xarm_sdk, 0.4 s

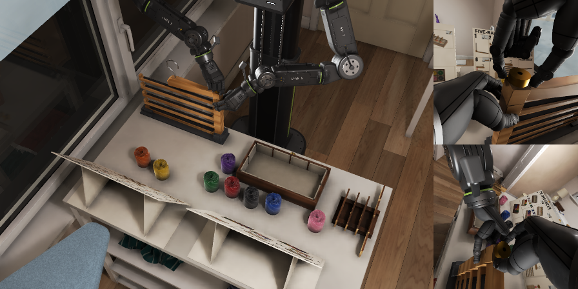R 415 -19 275, 0 1 -100, 50 87 1, 17, tips 12 20 105, 12 61 105, 5 38 58, -8 35 53, -18 33 48. L 418 -17 209, 0 -77 -64, -100 0 0, 23, tips 13 -19 104, 20 -54 106, 6 -55 105, -9 -36 47, -18 -35 43. Base. Camera 1435 551 1463, -53 -30 -79, -46 89 -4
right.set_servo_cartesian([415.3, -19.4, 274.7, 179.3, -0.4, 150.3])
right.set_gripper_position(181)
right.move_thumb(12.1, 19.7, 104.6)
right.move_index(12.3, 61.2, 105.1)
right.move_middle(5.4, 37.6, 58.1)
right.move_ring(-8.2, 34.7, 52.8)
right.move_little(-18.4, 33.3, 48.0)
left.set_servo_cartesian([418.4, -17.2, 209.1, 179.6, -50.0, -89.5])
left.set_gripper_position(241)
left.move_thumb(12.8, -19.3, 104.4)
left.move_index(20.2, -54.5, 105.7)
left.move_middle(5.7, -55.0, 105.4)
left.move_ring(-8.7, -36.1, 46.9)
left.move_little(-18.4, -35.4, 42.6)
base.move(0.0, 0.0, 0.0)

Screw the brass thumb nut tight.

right.set_servo_cartesian([415.4, -19.2, 274.8, 179.3, -0.4, 150.2])
right.set_gripper_position(41)
right.move_thumb(-1.2, 30.0, 104.9)
right.move_index(26.7, 51.1, 104.8)
right.move_middle(5.3, 37.6, 57.3)
right.move_little(-18.2, 33.8, 47.6)
left.set_servo_cartesian([418.1, -17.3, 209.2, 179.6, -49.9, -89.6])
left.set_gripper_position(88)
left.move_thumb(15.4, -38.6, 99.3)
left.move_index(19.2, -44.8, 102.8)
left.move_middle(5.4, -48.8, 103.1)
left.move_ring(-9.0, -35.5, 46.6)
left.move_little(-18.0, -35.4, 42.5)
base.move(-0.2, -0.2, 0.0)
